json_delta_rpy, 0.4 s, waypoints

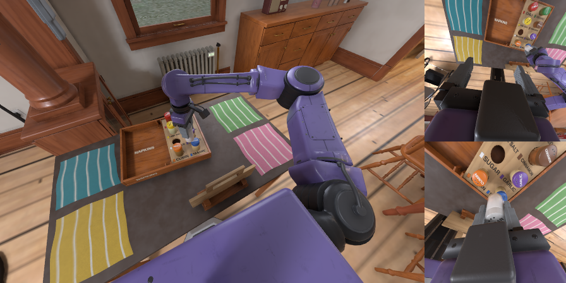R 493 -95 188, -1 0 -100, 76 -65 -1, 39. L 536 149 542, 0 0 -100, 0 -100 0, 94. Base. Head -25 55. Camera 116 -31 641, 52 -24 -82, -42 -91 0

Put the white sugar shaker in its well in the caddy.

{"right": {"position": {"x": 76.6, "y": 53.3, "z": -27.9}, "rotation": {"roll": 0.3, "pitch": -0.6, "yaw": 0.5}, "grip": 0.36}, "left": {"position": {"x": -0.3, "y": 0.1, "z": -0.1}}}
